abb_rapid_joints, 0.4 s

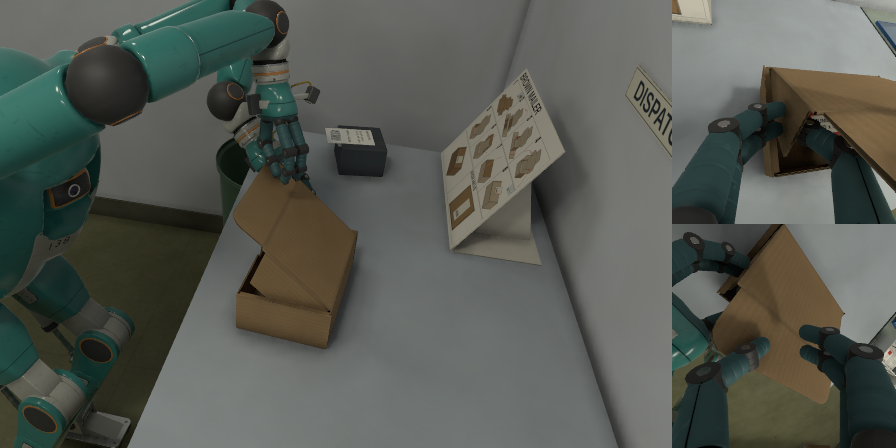R joints 154 29 -92 74 -72 98 -66, 522 46 1019, 25 -22 -94, 71 -62 34, 29, tips 0 -23 145, 12 23 146, -12 23 147. L joints 141 77 -107 136 -137 58 18, 549 112 918, 75 -24 -62, -14 -97 21, 0, tips 0 10 145, 12 -6 147, -12 -7 147. Torso joints 338. Base. Camera 746 -787 1537, -12 81 -58, 97 23 12
T_ROB_R: MoveAbsJ [153.8,29.4,-91.7,74.5,-72.2,97.8,-65.5], vmax, fine, tool0;
T_ROB_R: g_MoveTo 28.6;
T_ROB_R: Set_thumb [0.0,-22.6,145.3];
T_ROB_R: Set_index [11.5,22.8,146.4];
T_ROB_R: Set_middle [-11.5,23.5,146.8];
T_ROB_L: MoveAbsJ [140.8,76.7,-106.9,136.4,-136.6,57.8,18.2], vmax, fine, tool0;
T_ROB_L: g_MoveTo 0.0;
T_ROB_L: Set_thumb [0.0,10.2,144.8];
T_ROB_L: Set_index [11.5,-6.2,146.6];
T_ROB_L: Set_middle [-11.5,-7.3,146.6];
Set_torso [338.2];
Set_base [0.0,0.0,0.0];

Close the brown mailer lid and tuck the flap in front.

T_ROB_R: MoveAbsJ [153.8,29.8,-91.8,71.3,-72.6,98.8,-69.0], vmax, fine, tool0;
T_ROB_R: g_MoveTo 99.6;
T_ROB_R: Set_thumb [0.0,-68.9,142.5];
T_ROB_R: Set_index [11.5,56.6,146.6];
T_ROB_R: Set_middle [-11.5,56.8,146.9];
T_ROB_L: MoveAbsJ [141.1,77.3,-106.8,136.7,-136.2,57.6,17.9], vmax, fine, tool0;
T_ROB_L: g_MoveTo 5.9;
T_ROB_L: Set_thumb [0.0,14.1,145.0];
T_ROB_L: Set_index [11.5,-9.5,146.4];
T_ROB_L: Set_middle [-11.5,-11.0,146.7];
Set_base [0.1,-0.2,0.0];
